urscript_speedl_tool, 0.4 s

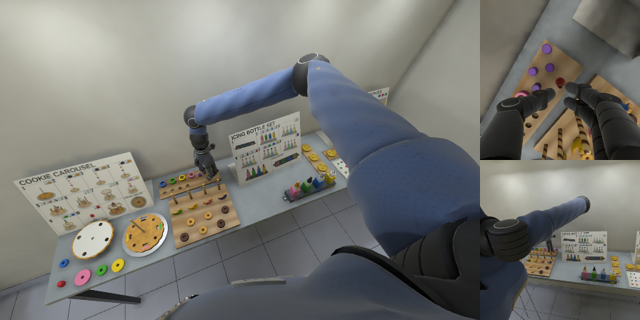R -172 811 576, -1 100 0, 81 0 -59, 16, tips 0 -20 177, 15 18 178, -15 18 178. Base. Head -15 50. Camera 887, 0 77 64, 100 0 0

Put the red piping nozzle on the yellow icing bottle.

speedl(in_tool([0.003, 0.003, 0.001, 0.00, 0.00, 0.00]), a=5)
rq_move(229)
set_thumb([0.000, 0.000, 0.000])
set_index([0.000, 0.000, 0.000])
set_middle([0.000, 0.000, 0.000])
set_base([0.000, 0.000, 0.000])
set_head([0.00, 0.00])
